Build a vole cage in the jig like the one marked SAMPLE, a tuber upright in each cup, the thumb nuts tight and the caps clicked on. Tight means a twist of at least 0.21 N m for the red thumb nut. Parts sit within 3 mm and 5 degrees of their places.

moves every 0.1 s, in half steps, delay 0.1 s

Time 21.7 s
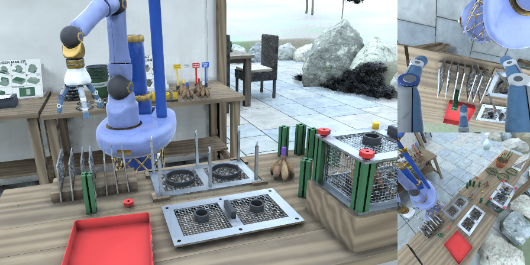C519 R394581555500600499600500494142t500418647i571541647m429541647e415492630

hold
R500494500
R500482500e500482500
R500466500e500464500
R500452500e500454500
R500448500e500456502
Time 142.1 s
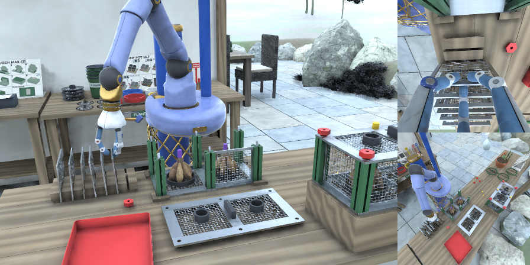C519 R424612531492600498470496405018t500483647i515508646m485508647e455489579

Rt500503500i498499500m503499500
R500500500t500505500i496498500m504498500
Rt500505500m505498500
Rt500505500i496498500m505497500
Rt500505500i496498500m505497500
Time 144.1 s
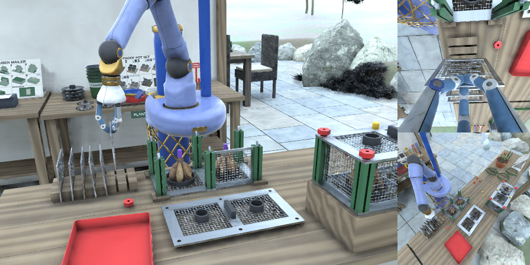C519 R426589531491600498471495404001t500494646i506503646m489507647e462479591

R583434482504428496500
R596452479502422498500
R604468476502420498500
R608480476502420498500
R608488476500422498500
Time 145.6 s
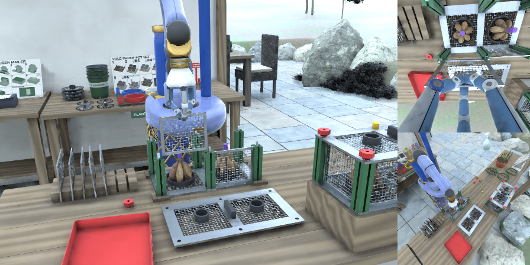C519 R486578517502600491595495470001t500494646i506503646m489507647e473477594

hold
hold
hold
R500502500498498502500
R500506500496496502500
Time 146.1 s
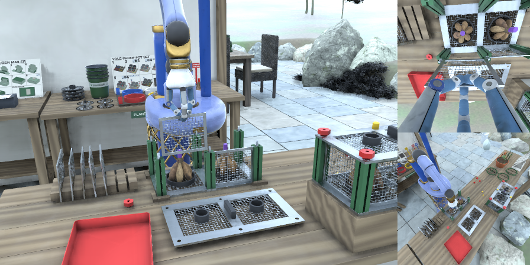C519 R486578517502600491595495469001t500494646i506503646m489507647e473477594

hold
hold
R500500500
hold
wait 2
R502504502500500502500
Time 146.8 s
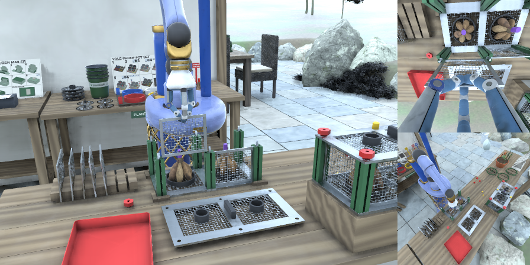C519 R486579517501599490596496471001t500494646i506503646m489507647e473477594

R502510502500500504500
R502512502
R500512500
hold
R500502500
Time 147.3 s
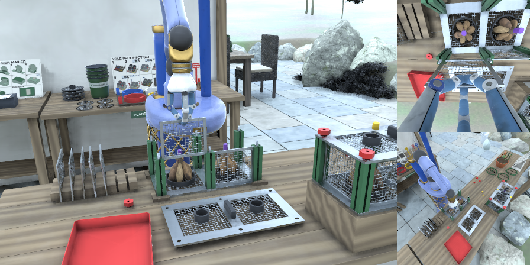C519 R486582518500599490596497471001t500494646i506503646m489507647e474477593

hold
hold
hold
R500522500
R500546500
R500566498
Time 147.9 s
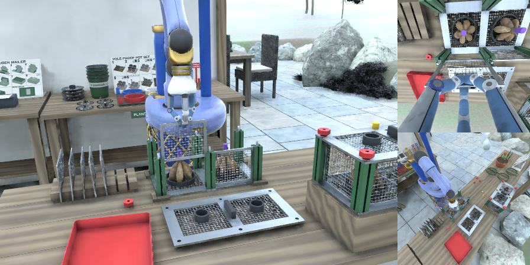C519 R486585518500599490596497471001t500494646i506503646m489507647e474478592

R500574500
R500578500
R500576500
R500564500
R500552500
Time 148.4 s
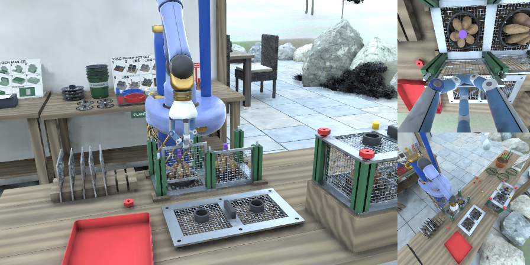C519 R486605517500600490596497471001t500494646i506503646m489507647e473484580

R500540500
R500532500
R500518500498500502500
hold
hold
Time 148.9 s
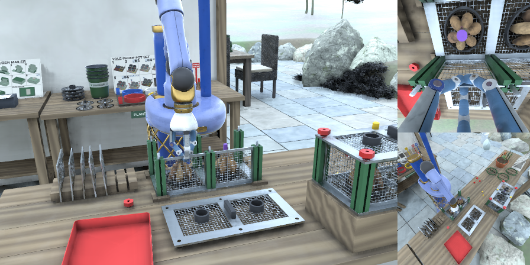C519 R486613517499599489596498471001t500494646i506503646m490507647e474488575

hold
Rt500505497i493497496m507495496
Rt500499500i499500500m501500500
Ri501500500m499500500
Rt500498500i502501500m499501500
Rt500498500m498501500
Rt500498500i502502500
Rt500492500i507505500m495503500
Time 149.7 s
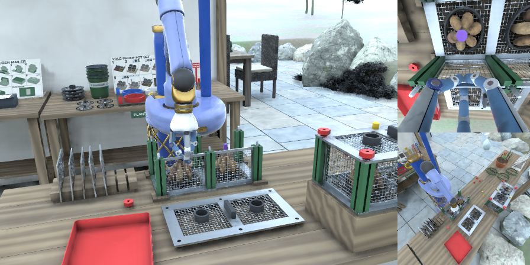C519 R486613517499599489596498471006t500491646i508504646m487508647e474488575

Rt500491500i508506500m496502499
Rt500493500i505504500m498501499
Rt500498501m501499500
hold
Rt500501500
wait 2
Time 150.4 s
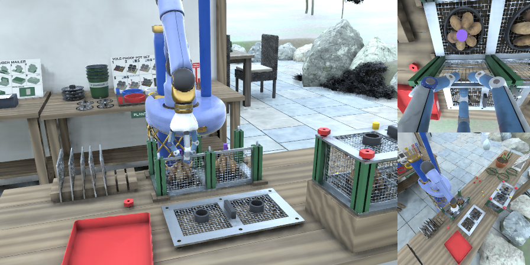C519 R486613517499599489596498471018t500483647i515509646m485509647e474488574

R496476500500502500500
R486452501502510498500
R455448508502532498500
R423458513502552498500
R405468517502562498500
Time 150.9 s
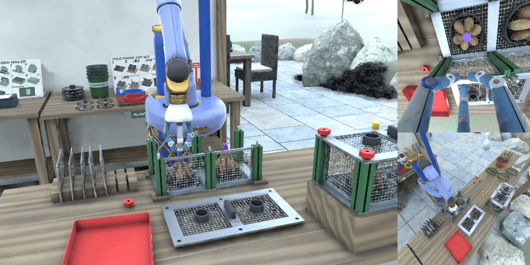C519 R480605518498600490590497457018t500483646i515509646m485509647e473485580

R399472518502566498500
R399476518502566498500
R399478516502566500500
R399478516502566500500
R399480516500564500500
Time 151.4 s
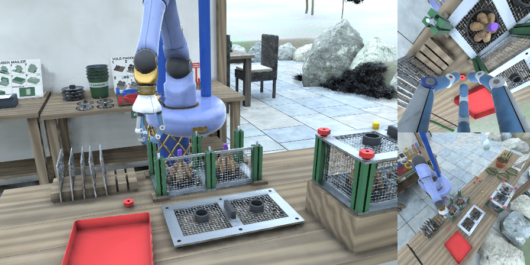C519 R453598523496600493550496414018t500483646i515509646m485508647e468481586

R399482518500564502500e475500506
R397482518500566502500
R399484518500564502500
R403488515498562502500
R419496514498552502500
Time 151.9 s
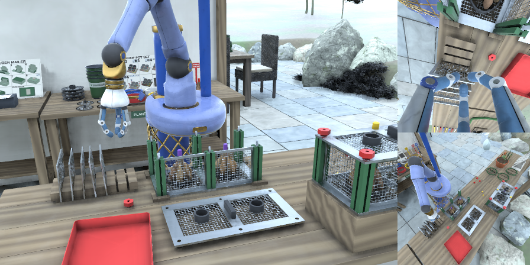C519 R427593527493600497494496400018t500483646i515509646m485508647e461481587

R439502510498540502500
R466502505500522502500
hold
R500500502500500502500
hold
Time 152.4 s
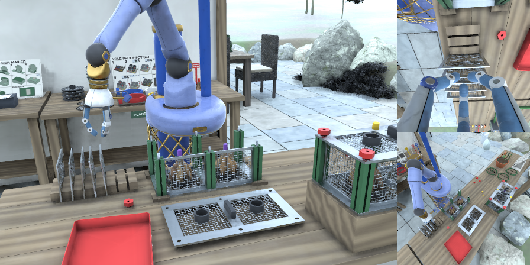C519 R416593529491600498470496405018t500483646i515509646m485508647e458483585

hold
hold
R498530498
R494560497
R492572497
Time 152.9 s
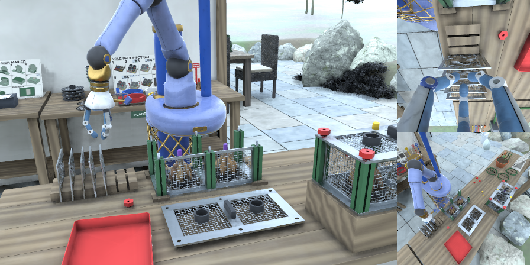C519 R416597529491600498470495405018t500483646i515509646m485508647e458484584

R494564499
R498554500
R500544500
R500526500
hold
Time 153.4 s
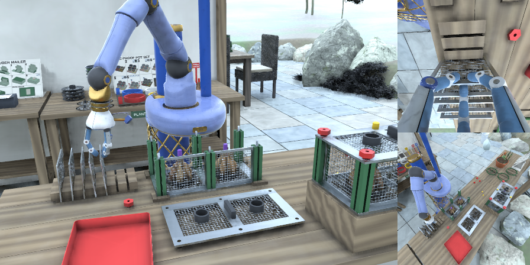C519 R415612529491600498470496405018t500483646i515509646m485508647e453491576

hold
Rt500502500i499499500m503498500
Rt500505500i497498500m505497500
hold
Rt500505500i496498500m505497499
Rt500505500i496498500m505497499
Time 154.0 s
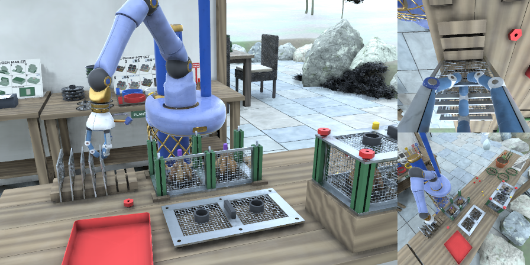C519 R415613529491600498470495405011t500487647i513508646m489506647e453491576

Rt500499500i496498500m501500499
Rt500499500i495498500
Ri495497500
Ri495497500
Ri494497499
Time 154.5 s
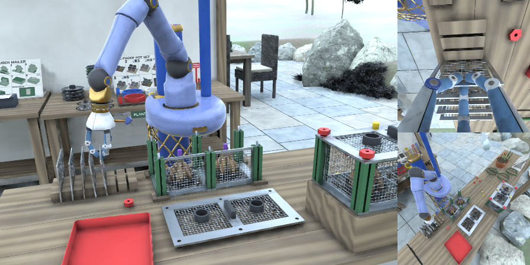C519 R415613529491600498470495405008t500488647i510505647m488507647e453491576

Rt500504498i494498496m506497497
R500496500t500508496i490495493m511494494
R500474500t500511494i486494490m515491491
R500450500
R502432500i487495492
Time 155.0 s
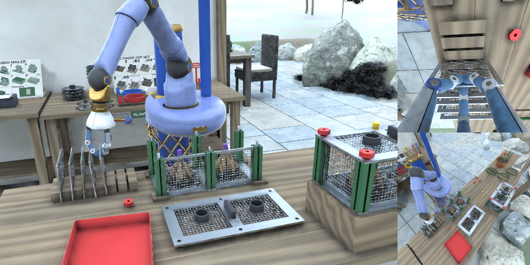C519 R415611529491600498470495405002t500491645i506501646m490506646e453490577

R506424499t500508496
R520414498m514493492
R540406496
R564414494
R579426490
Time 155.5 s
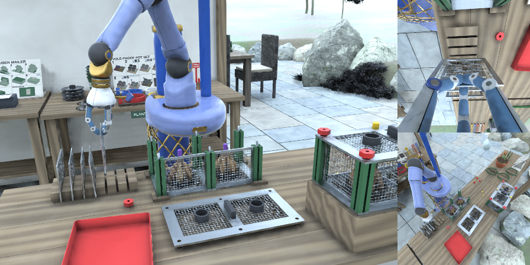C519 R419590528491600497470495405001t500491645i506502645m490506646e460482587

R592442491
R600452494
R604462498
R607468502
R607474504
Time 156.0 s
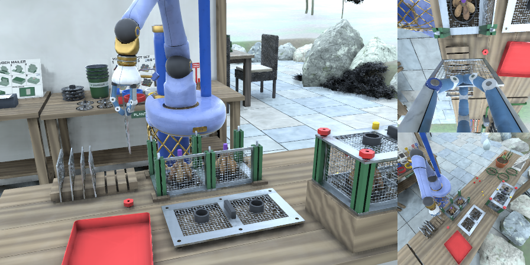C519 R443575527490599498470495405001t500491645i506502645m490506646e471476597

R609478506
R609482510
R610484514
R608488518
R606488520
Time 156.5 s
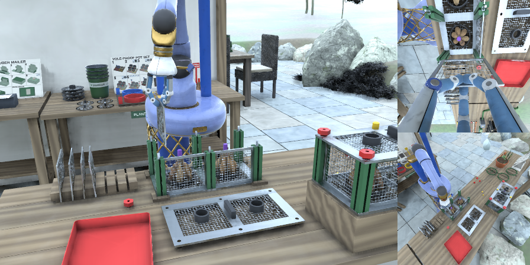C519 R471569529490600498470495405001t500492645i506502645m490506646e478473604

R607490522
R607492524500500500500
R607492528
R608494532
R604496536
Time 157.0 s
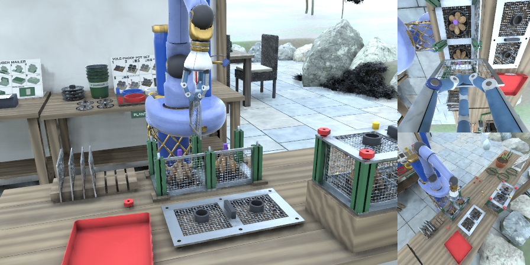C519 R500567535490599498470495405001t500492645i506501645m490506646e483472608

R602496538
R602498540
R601502543
R599510547
R593518547m513492492
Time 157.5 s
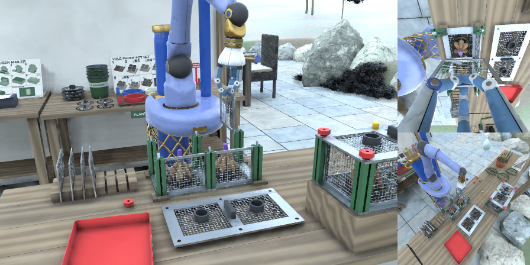C519 R527567546490599498470495405001t500492645i506501645m490506646e488473607

R572532537
R546542524
R521544510
R506538503
R498524502
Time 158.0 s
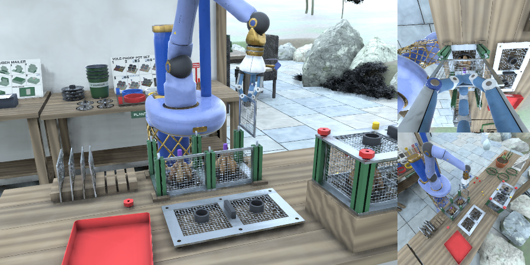C519 R543575554490600498470495405001t500492645i506501645m490506646e495475603

R498508500
hold
hold
hold
R498504500500498498500
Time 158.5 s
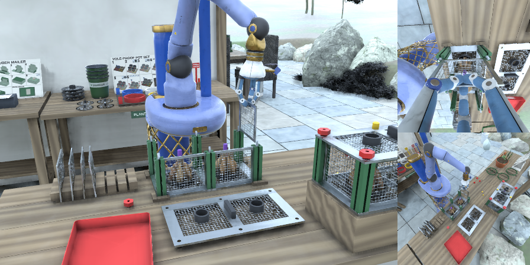C519 R543578554491600498470495405001t500492645i506501645m490506646e495476602

R498506502500496496500
R498504502500498496500
hold
hold
hold
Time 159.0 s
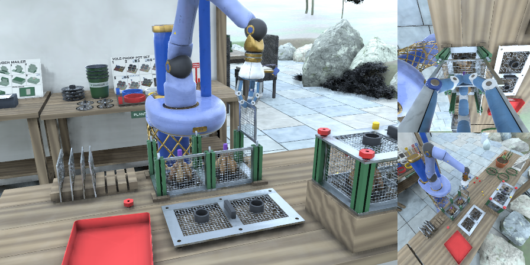C519 R543579554493600498471496404001t500492645i506501645m490506646e495476602

hold
R500504500
R500510500
R500512500
R500512500
hold
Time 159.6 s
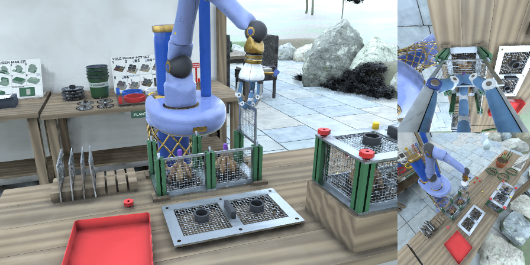C519 R543581554493600498471496404001t500492645i506501645m490506646e495476601

hold
hold
R498522500
R500548500
R502566500
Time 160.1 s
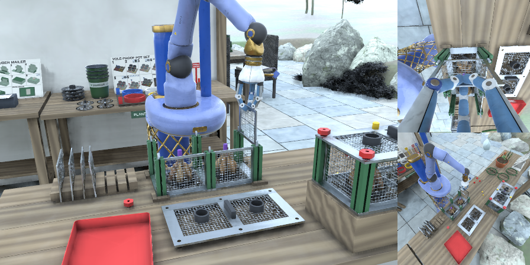C519 R543584554493600498471496404001t500492645i506501645m490506646e496476600

R502574500
R500578500
R500576500e524526460
R500564500
R500550500
